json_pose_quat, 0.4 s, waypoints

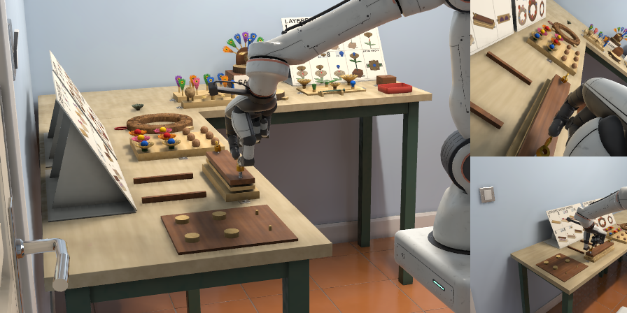R 487 -280 80, 3 -4 -100, 0 -100 4, 21, tips 24 36 155, 24 94 157, 9 64 89, -14 61 79, -31 59 72. Base. Camera 905 1393 562, -23 -94 -26, -97 24 -3
{"arm": {"position": [0.487, -0.280, 0.080], "rotation": [0.022, 1.000, 0.000, 0.015], "gripper": 0.021, "thumb": [0.024, 0.036, 0.155], "index": [0.024, 0.094, 0.157], "middle": [0.009, 0.064, 0.089], "ring": [-0.014, 0.061, 0.079], "little": [-0.031, 0.059, 0.072]}, "base": [0.000, 0.000, 0.000]}

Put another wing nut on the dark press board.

{"arm": {"position": [0.487, -0.279, 0.070], "gripper": 0.006, "thumb": [0.025, 0.042, 0.154], "index": [0.025, 0.090, 0.155], "little": [-0.030, 0.059, 0.072]}, "base": [0.000, 0.000, 0.001]}
